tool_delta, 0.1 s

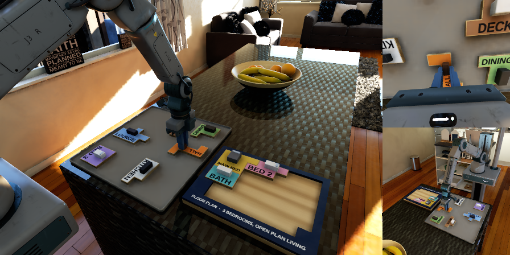R -57 500 656, 0 100 -1, 54 1 84, 15. Base. Camera 532, -3 55 84, 100 6 0

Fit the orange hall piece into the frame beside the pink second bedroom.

R500500487500500500485 B500500500
